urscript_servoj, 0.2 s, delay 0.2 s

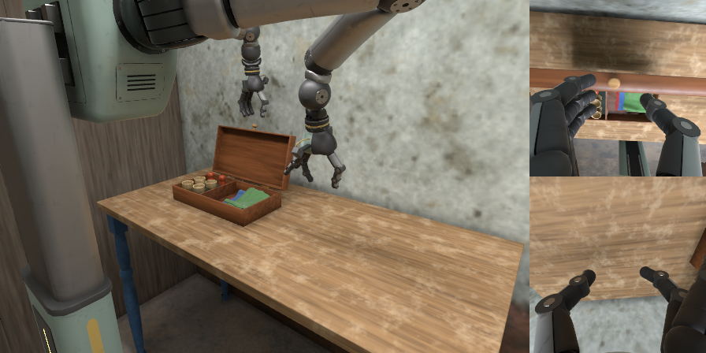R joints 105 60 -125 126 -61 -17 62, 448 -291 223, 21 1 -98, 1 100 1, 59, tips 0 -39 145, 23 102 129, 0 37 147, -23 101 130. L joints 108 11 -130 55 -66 32 -134, 703 187 336, 6 1 -100, 0 -100 -1, 58, tips 0 40 145, 23 -36 147, 0 -36 147, -23 -37 147. Torso joints 932. Base. Camera -284 -737 520, 71 63 -32, 66 -75 -2
servoj([1.8283, 1.0459, -2.1880, 2.1974, -1.0685, -0.3048, 1.0736]) # right
rq_move(136) # right
set_thumb([0.000, -0.039, 0.145]) # right
set_index([0.023, 0.102, 0.129]) # right
set_middle([0.000, 0.037, 0.147]) # right
set_ring([-0.023, 0.101, 0.130]) # right
servoj([1.8886, 0.1931, -2.2749, 0.9582, -1.1571, 0.5644, -2.3472]) # left
rq_move(137) # left
set_thumb([0.000, 0.040, 0.145]) # left
set_index([0.023, -0.036, 0.147]) # left
set_middle([0.000, -0.036, 0.147]) # left
set_ring([-0.023, -0.037, 0.147]) # left
set_torso([0.932])
set_base([0.000, 0.000, 0.0000])

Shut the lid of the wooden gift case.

servoj([1.8056, 1.0851, -2.1587, 2.1913, -1.0849, -0.3083, 1.0351]) # right
rq_move(135) # right
set_thumb([0.000, -0.040, 0.145]) # right
set_index([0.023, 0.102, 0.130]) # right
set_middle([0.000, 0.038, 0.147]) # right
set_ring([-0.023, 0.103, 0.129]) # right
servoj([1.8758, 0.1800, -2.2895, 0.9192, -1.1454, 0.5764, -2.3614]) # left
rq_move(141) # left
set_thumb([0.000, 0.039, 0.145]) # left
set_index([0.023, -0.035, 0.147]) # left
set_middle([0.000, -0.035, 0.147]) # left
set_ring([-0.023, -0.036, 0.147]) # left
set_base([0.000, 0.000, 0.0001])
